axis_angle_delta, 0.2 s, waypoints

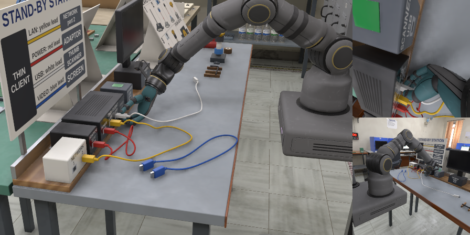R 618 144 40, 56 82 -7, -7 -4 -100, 8, tips 11 28 104, 22 48 105, 4 49 106. Base. Camera 301 1201 552, 14 -89 -43, -99 -16 2

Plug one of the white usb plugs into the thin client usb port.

position: -0.1 -0.2 0.3; gripper: 1.4; thumb: 0.0 -0.4 0.0; index: 0.0 0.5 0.0; middle: 0.0 0.5 0.0
base: 0.0 0.0 0.0
